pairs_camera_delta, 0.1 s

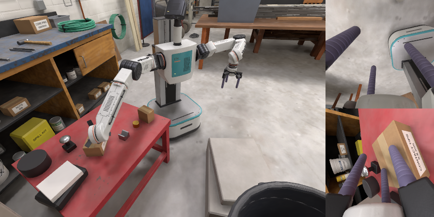R -415 152 976, -48 15 87, 88 9 47, 63. L 544 -196 1354, 4 79 61, -89 31 -35, 116. Camera 804, -4 -79 -61

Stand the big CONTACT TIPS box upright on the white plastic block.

R: position x=+29 y=+27 z=-24 rotation rx=-1.1 ry=-6.7 rz=-6.1 grip=+1 | L: position x=+0 y=+0 z=-1 rotation rx=+0.0 ry=+0.0 rz=-0.1
